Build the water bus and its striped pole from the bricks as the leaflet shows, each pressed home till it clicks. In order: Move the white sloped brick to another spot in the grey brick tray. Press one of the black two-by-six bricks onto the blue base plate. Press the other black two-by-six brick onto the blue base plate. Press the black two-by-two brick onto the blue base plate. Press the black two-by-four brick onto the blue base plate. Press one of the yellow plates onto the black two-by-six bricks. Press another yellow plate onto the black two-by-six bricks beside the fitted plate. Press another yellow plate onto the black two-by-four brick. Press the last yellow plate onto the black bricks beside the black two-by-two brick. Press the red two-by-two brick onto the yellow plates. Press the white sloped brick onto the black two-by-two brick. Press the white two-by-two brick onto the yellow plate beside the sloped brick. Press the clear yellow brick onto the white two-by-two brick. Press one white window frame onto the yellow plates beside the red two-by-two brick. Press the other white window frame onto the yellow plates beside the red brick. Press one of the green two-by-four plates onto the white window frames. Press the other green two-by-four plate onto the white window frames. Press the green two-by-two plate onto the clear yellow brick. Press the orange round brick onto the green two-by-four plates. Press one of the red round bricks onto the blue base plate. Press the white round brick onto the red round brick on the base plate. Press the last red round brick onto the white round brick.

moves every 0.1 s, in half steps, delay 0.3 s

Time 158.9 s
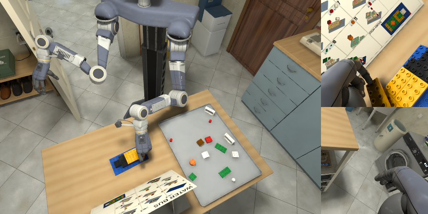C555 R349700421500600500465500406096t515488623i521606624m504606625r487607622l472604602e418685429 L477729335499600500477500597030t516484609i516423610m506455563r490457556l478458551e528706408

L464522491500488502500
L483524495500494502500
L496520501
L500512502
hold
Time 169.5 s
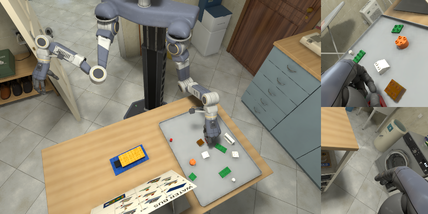C555 R349700421500600500465500406096t515488623i521606624m504606625r487607622l472604602e417685429 L570732359501600499479501598000t518461606i519444608m506457574r490460566l479461560e547722448

L518502507500490500500t500505500i499495500
L520500506500490500500
L520500506500492500500
L518502507500494500500
L511504506500496500500
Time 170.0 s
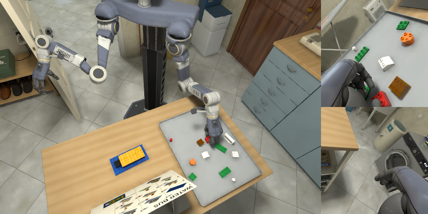C555 R349700421500600500465500406096t515488623i521606624m504606625r487607622l472604602e417685429 L573732360501600499474501596011t517471607i517434608m506457574r490460566l479461560e547722449

L507504505
hold
hold
hold
hold
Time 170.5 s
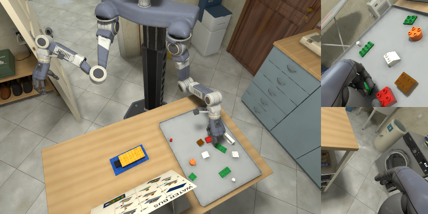C555 R349700421500600500465500406096t515488623i521606624m504606625r487607622l472604602e417685429 L577733361501600499470501595011t517472606i517434608m506457574r490460566l479461560e547722449

L498498500
L496498501
L496498503
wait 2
L500506502
L500514502
L500522502498498500500
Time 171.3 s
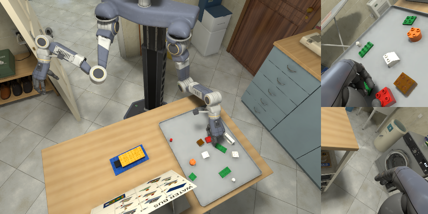C555 R349700421500600500465500406096t515488623i521606624m504606625r487607622l472604602e417685429 L576733361501600499470501595011t517472606i517434608m506457574r490460566l479461560e547722449

L501526504
L501524504
L500518502
L500512502
L500506502
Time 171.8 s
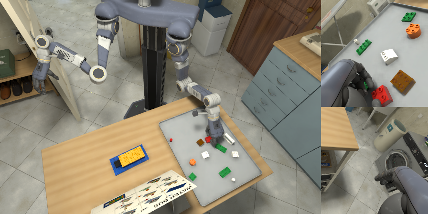C555 R349700421500600500465500406096t515488623i521606624m504606625r487607622l472604602e417685429 L576738361501600499469501595011t517472606i517434608m506457574r490460566l479461560e544723451

hold
hold
Lt500495500i500505500
hold
hold
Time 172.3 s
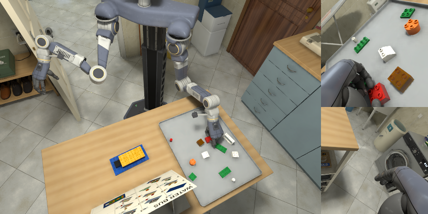C555 R349700421500600500465500406096t515488623i521606624m504606625r487607622l472604602e417685429 L577740361501600498469502595011t517472606i517434607m506457574r490460566l479461560e543723452

Lt500500499i500501499
L500504502t501498498i501503498m500500498r500499498l500500498
L500504502t501495497i501505497m500500497r500500497
L500498502i501506498m500500497l501500497
L498490502t501494498m500500497r500500497
L494476501500502500500t501495498m500500497r500500497l501499497
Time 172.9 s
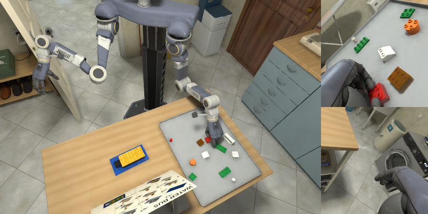C555 R348700421500600500465500406096t515488623i521606624m504606625r487607622l472604602e417685429 L577740361501600498469502595007t517469606i518437607m506457574r490460566l479461559e543723452

L487460498500506500500t500497499i500504499m500500497r500500497
L468456494500512500500t500498499i501503499m500500497r500500497l500500498
L441462487500522500500m500500497r500499498l500500498
L419472481500530500500m500499498l500499498
L408482479500536500500i500503499r499498499l500499499e513494485
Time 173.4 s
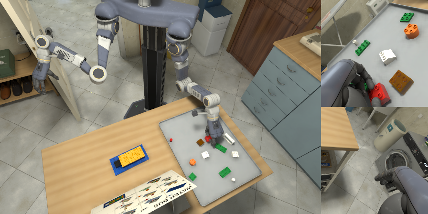C555 R349700421500600500465500406096t515488623i521606624m504606625r487607622l472604602e417685429 L575736361501600499471502596007t518469606i518437607m506457569r491460561l479460555e545723450

L404488477500538502500
L406492477500536502500t500497499
L406494477500536500500
L406494479500538500500
L406492479500538500500
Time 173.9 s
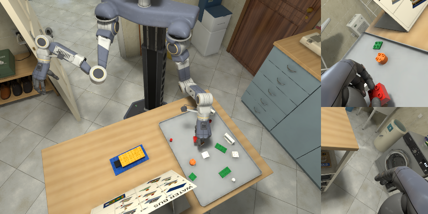C555 R349700421500600500465500406096t515488623i521606624m504606625r487607622l472604602e417685429 L554729355500600499499501600007t518469606i518437608m506456566r490458558l479459553e548721446

L406492477498536500500t500496499i501504499
L406494477498536502500t500497499
L406494477500536502500e511478451
L406492477500538500500t500496498i501504498e510474445
L406492479498538500500e499472443
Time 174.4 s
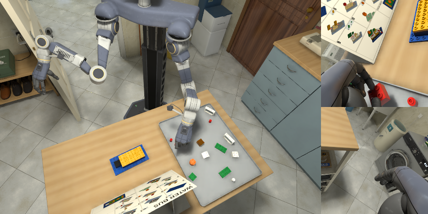C555 R349700421500600500465500406096t515488623i521606624m504606625r487607622l472604602e417685429 L527728349501600499534501594007t518469606i518437608m506456566r490458558l478459553e550718437

L406492479498536502500t500495498m500500499
L406492477498536502500i500505497r500499499l500500499
L408492479500536500500t500494497i500506497m500499498r500499498l500499498
L412492478500534500500t501493497i501507497
L419496481498532500500t501492497
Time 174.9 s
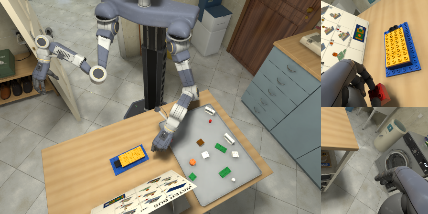C555 R349700421500600500465500406096t515488623i521606624m504606625r487607622l472604602e417685429 L501726342500600499565501576007t517469607i518438608m506456566r490458558l478459553e551711422

L430500483498528502500m500500499
L445506488498522502500i501507496
L460514491498514502500r500499499
L477520496500508500500t501494497i501506497
L492518500500504500500t501496498i501504498
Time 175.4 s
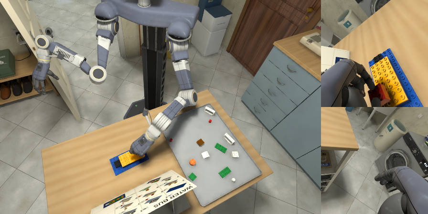C555 R349700421500600500465500406096t515488623i521606624m504606625r487607622l472604602e418685429 L478725336500600499585500552008t517469607i518438608m506455563r490457557l478458551e543702406

L500510502t500497498m500500501r500501501l501500501
Li501503498m500501502r500501502l501501501
Ll501501502
Lm500501502
hold
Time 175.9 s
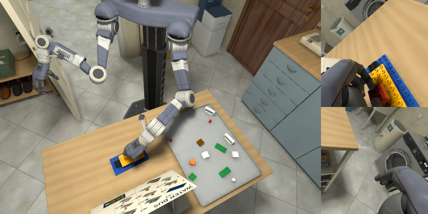C555 R349700421500600500465500406096t515488623i521606624m504606625r487607622l472604602e417685429 L472730334499600500589501545008t518469607i518438608m506455563r490457556l478458551e539701404

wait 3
L503500504
hold
L500498502
hold
L500498502
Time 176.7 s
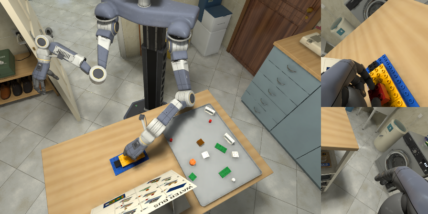C555 R349700421500600500465500406096t515488623i521606624m504606625r487607622l472604602e417685429 L472730334499600499589501545007t517469607i518437608m506456566r490458558l479459553e539701404

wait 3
L500504502500498498500
L501508504500496498500
L499510504
L500508502
L500512502
L501516504500500498500
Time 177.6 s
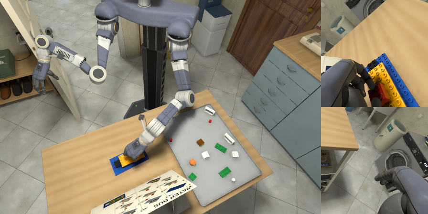C555 R349700421500600500465500406096t515488623i521606624m504606625r487607622l472604602e417685429 L472731335500600499589500547007t517469607i518437608m506456566r490458558l479459553e539702405

L501520506499500494500
L503524506500500492500t500496499i500504499
L503522504504500501500i501505499m500499499l500500499
L503518504506500511500t501495498i501506499m500499498r500500499
L503508504503500506500t501494498i501507499r500500498l500499499e507502503
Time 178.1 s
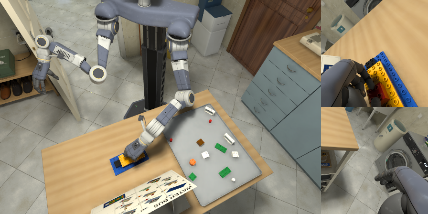C555 R349700421500600500465500406096t515488623i521606624m504606625r487607622l472604602e417685429 L472733335502600498588499547007t517469606i518437607m506456566r490458558l479459553e539702406

L500500502499500496500t501493498i501508498m500500498r500499498l500499499
L500498502
hold
hold
Lt501496499i501504499
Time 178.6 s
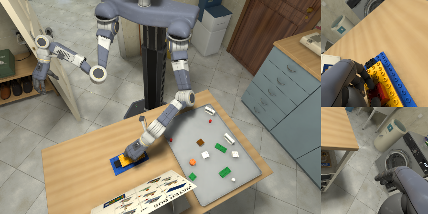C555 R349700421500600500465500406096t515488623i521606624m504606625r487607622l472604602e418685429 L472733335499600499588501547008t517469606i518437607m506455564r490457557l478458552e540702405

Lt500500499i500501500
Lt500502500i500498500
Lt500503500i500497500
Lt499505500i499495500
Lt499508500i498491500m500501503r500501502l500501501
Lt499510501i498488500m500500506r500502505l500500503
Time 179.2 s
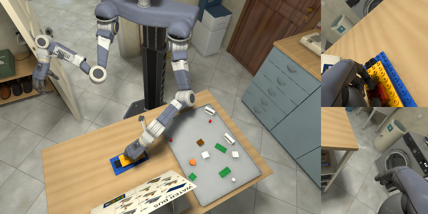C555 R348700421500600500465500406096t515488623i521606624m504606625r487607622l472604602e417685429 L472733335500600499588500547009t517470606i518437607m506455563r490457556l478458551e540702405

Lt500506500i499489500m500500506r500501504l500501503
Lt500502500i499496500m500500506r500503504l501503504
Li500501500m500501505r500502504l501502505
L500494502m500501504
L500488502
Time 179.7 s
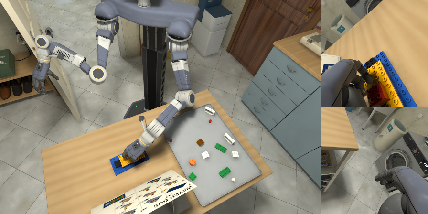C555 R349700421500600500465500406096t515488623i521606624m504606625r487607622l472604602e417685429 L472734335500600499588500547026t516481607i516423607m506456569r490458560l478459554e540702406

L509480502500496500500r500500502l500500502
L525474503500490500500m500500501l500500501
L545478504500484500500
L562488505500476500500r500499501
L576496506500470500500
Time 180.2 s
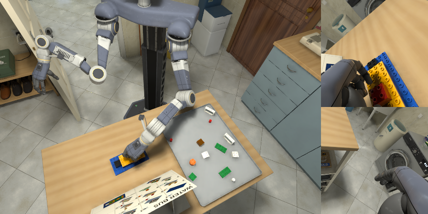C555 R348700421500600500465500406096t515488623i521606624m504606625r487607622l472604602e417685429 L473731335500600499587500549024t516480607i516425607m506457574r490461565l479461559e540702405

L587500506500466500500
L593502505500464500500
L594504505500462498500e526518540
L593504505500462498500
L593504505500462500500
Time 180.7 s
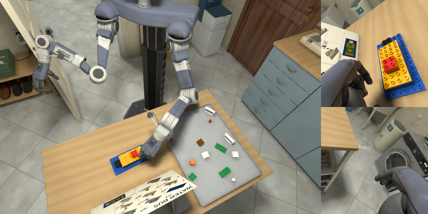C555 R349700421500600500465500406096t515488623i521606624m504606625r487607622l472604602e417685429 L493729335500600499571501571024t516480607i516425607m506457574r490460566l479461559e547707414

L593504507502462500500
L593502507502462500500
L594502505500462500500
L594504505500462500500
L593504505500462498500e510506521
